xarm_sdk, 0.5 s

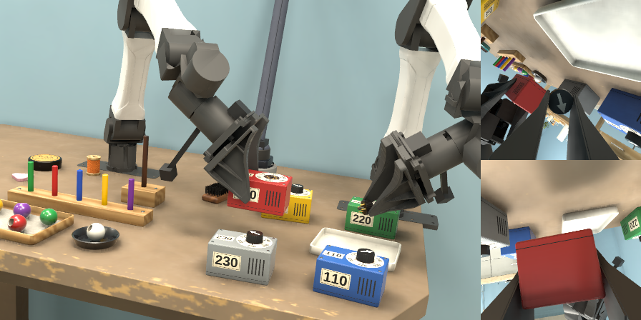R 365 78 91, -4 78 -63, -100 -4 1, 60. L 315 273 85, 19 -81 -56, 75 49 -45, 23. Camera 1200 283 348, -94 -25 -23, -28 96 9
right.set_servo_cartesian([364.8, 78.3, 91.3, 179.1, 51.1, -88.5])
right.set_gripper_position(678)
left.set_servo_cartesian([314.7, 272.9, 85.5, -141.3, 44.2, 152.1])
left.set_gripper_position(255)

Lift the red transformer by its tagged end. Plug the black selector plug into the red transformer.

right.set_servo_cartesian([363.1, 80.8, 101.0, 178.6, 50.3, -94.4])
right.set_gripper_position(562)
left.set_servo_cartesian([322.7, 255.4, 102.5, -133.4, 27.1, 166.4])
left.set_gripper_position(142)
